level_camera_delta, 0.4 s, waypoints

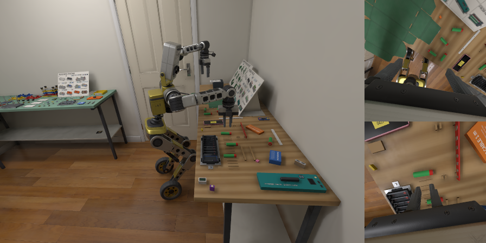R 225 528 925, -1 100 0, 99 1 -10, 22. L 152 324 1398, 0 100 0, 25 0 -97, 110. Base. Camera 612, -4 46 89, 100 9 0

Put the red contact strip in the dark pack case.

R612513560500500499500 L500500500500500500500 B500500500
